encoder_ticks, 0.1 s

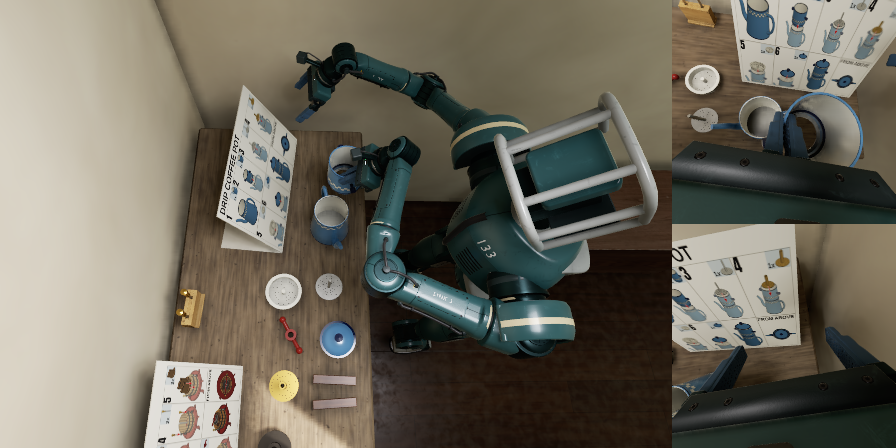R joints 22 58 4 100 -121 86 5, 510 -472 247, 57 2 -82, 3 -100 0, 110. L joints 90 -20 -89 87 -128 97 94, 390 -209 260, 61 -9 -79, -17 -98 -3, 5. Torso joints 440. Base. Camera 487 318 1250, -7 -37 -93, -100 3 6
2298,2709,2097,3190,668,3028,2108,110,3073,1815,1040,3037,594,3150,3117,5,440,0,0,2048

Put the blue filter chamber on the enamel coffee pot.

2294,2710,2099,3193,668,3028,2109,110,3082,1862,1032,3072,607,3163,3092,0,440,0,0,2048
